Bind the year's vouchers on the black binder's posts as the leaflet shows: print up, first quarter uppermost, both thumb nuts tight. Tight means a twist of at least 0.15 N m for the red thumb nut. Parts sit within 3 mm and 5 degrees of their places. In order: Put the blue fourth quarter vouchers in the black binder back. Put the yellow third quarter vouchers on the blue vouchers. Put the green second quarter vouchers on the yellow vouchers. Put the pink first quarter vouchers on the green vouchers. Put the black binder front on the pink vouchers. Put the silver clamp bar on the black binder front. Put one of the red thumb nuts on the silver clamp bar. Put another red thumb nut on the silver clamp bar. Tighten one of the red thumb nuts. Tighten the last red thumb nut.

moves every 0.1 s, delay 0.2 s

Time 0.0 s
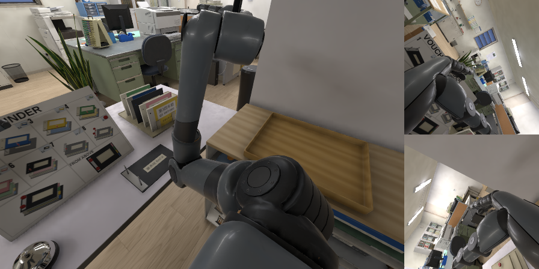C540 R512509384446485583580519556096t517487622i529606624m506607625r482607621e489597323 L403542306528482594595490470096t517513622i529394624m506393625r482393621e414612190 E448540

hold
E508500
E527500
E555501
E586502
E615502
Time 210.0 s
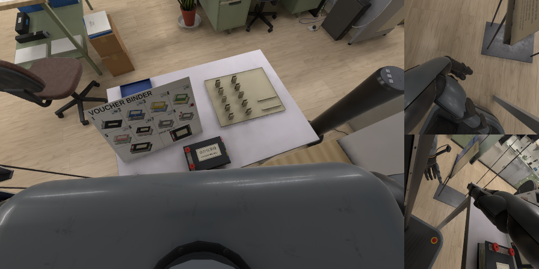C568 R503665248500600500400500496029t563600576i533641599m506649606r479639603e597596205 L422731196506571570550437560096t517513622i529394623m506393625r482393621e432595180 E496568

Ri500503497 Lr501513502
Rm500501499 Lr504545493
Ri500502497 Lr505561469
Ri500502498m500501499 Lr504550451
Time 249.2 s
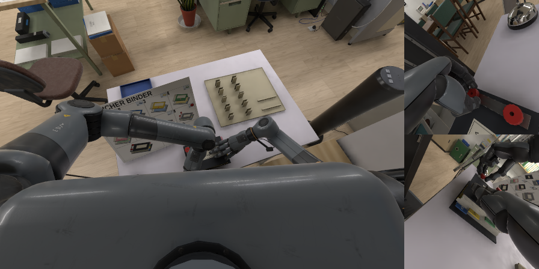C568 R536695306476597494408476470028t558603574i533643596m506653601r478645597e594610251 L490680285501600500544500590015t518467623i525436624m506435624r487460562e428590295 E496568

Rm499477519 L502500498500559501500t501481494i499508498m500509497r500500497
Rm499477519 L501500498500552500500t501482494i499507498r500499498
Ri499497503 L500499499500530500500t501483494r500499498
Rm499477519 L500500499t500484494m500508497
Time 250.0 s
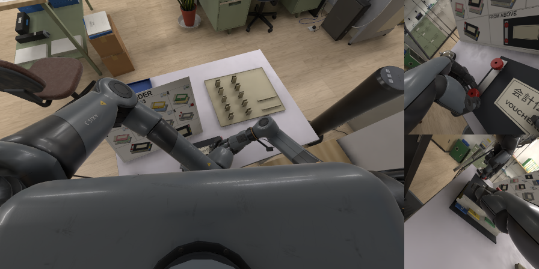C568 R536695306477597494408476470028t558603574i533643596m506653601r478645597e594610252 L491680284500600500600500497016t518468623i525435624m506435624r487458557e447583303 E496568

Rm499477519 Lt500501500i500499500m500499500r500501500
Lt500501500i500499500m500499500
Lt500502500i500498500m500498500
Ri499497503 Lt500502500i500497500m500497500
Lt499504500i500496500m500496500
Rm499478519 Lm500498500
Rm499478519 Lt500503500i500499500m500499500r500500502
Rm499478519 Lt500503500r500501505
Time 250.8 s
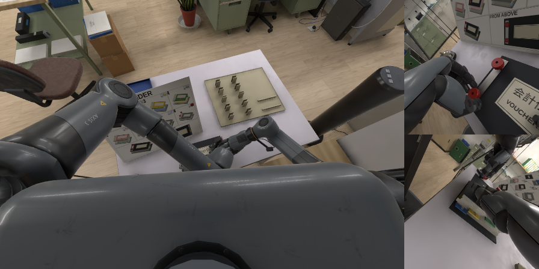C568 R536695306477597494408476470028t558603574i533642596m506653601r478645597e594610252 L491680284500600500600500496024t518471623i525431624m506431625r487459557e447583303 E496568

Rm499477520 Lr500500507
Ri499497504m499477520 Lt499502500r500501506
Ri499497504m499477520 L500500501500493500500r500500505
Ri499497504m499478519 L500500502500471500500
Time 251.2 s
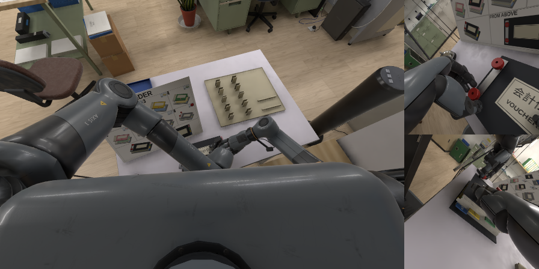C568 R537695306477597494408476470028t558603574i533643596m506653601r478645597e594610252 L491680284500600500600500496028t518475623i526430624m506430625r487460561e447583303 E496568

Ri499497504m499478519 L499500502500451500500
Ri499497504m499478519 L498501502499443500500
Rm499478519 L498501502499442500500
Ri499498503m499478519 L498500502500442500500
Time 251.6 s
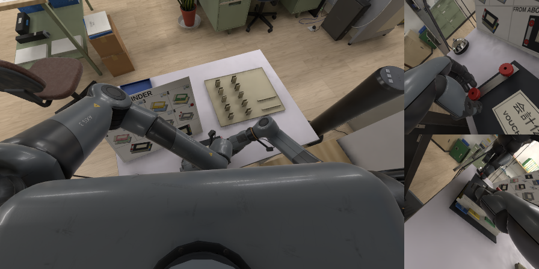C568 R536695306477597494408476470028t558603574i533643596m506653601r478645597e594610252 L491679284500600501593500536029t517476623i526430624m506430625r487460566e441586301 E496568

Rm499478519 L499500502500442500500
Ri499497503m499478519 L499500501500442500500
Rm499478518 L499500501500442500500e454503474
Ri499497503m499478518 L498500501500442500500
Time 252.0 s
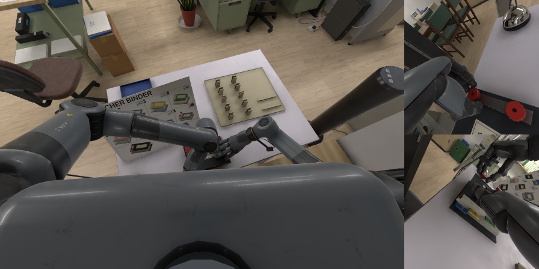C568 R537695306477597494408476470028t558603574i533643596m506653601r478645597e594610252 L490679285500600500530500595029t517476623i526430624m506430625r487460566e425591294 E496568

Rm499478518 L498500500500443499500
Ri499497503m499478519 L499500499500443499500
Ri499497503m499478519 L500500499501442500500t500497500i500503500m500504500
Ri499497503m499478519 L500500499501442500500t500496500i500504500m500505500
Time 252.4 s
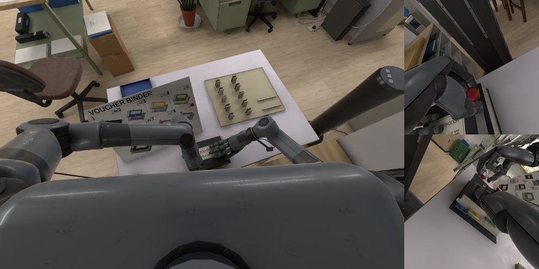C568 R537695306477597494408476470028t558603574i533643596m506653601r478645597e594610252 L489679285499600500445500584029t517476623i526430624m506430625r487460566e405592280 E496568

Rm499478519 L500500498501450499500m500505500
Rm499478519 L500499499501472499500t500497500i500499500m500500499
Rm499478519 Lt500497500i500498500m500500499
Rm499478519
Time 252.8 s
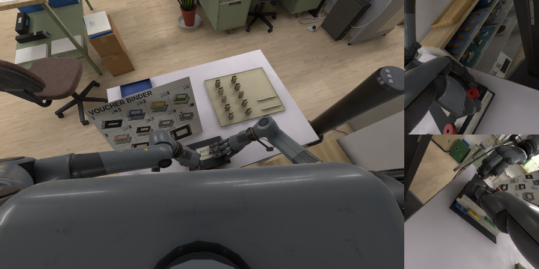C568 R537695306477597494408476470028t558603574i533643596m506653601r478645597e594610252 L489679284499600499401500515023t517473623i525433625m506433625r487460566e393595256 E496568

Rm499478519 L501500502501508500500t500501500i500501500
Ri499497504m499477519 L501501501501529499500t501494498i500505499m500505498r500500499e507491540
Ri499497504m499477519 L502501502500549499500t502484495i499510498m500509497r500500497
Ri499497504m499477519 L502500504499557500500t503474490i499514496m500513495e530489564
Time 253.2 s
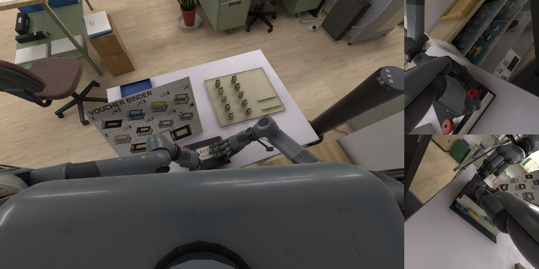C568 R537695306477597494408476470028t558603574i533643596m506653601r478645597e594610252 L489679284500600500401500512022t517470623i526431625m506432624r487460566e392595254 E496568

Ri499497503m499478519 L502499503499559500500m500512495r500500497
Ri499497503m499477519 L502499501499560500500t501477491i499513496m500513495r500500497
Ri499497503m499477519 L503499501499559500500
Rm499477519 L503499500499559500500r500500497
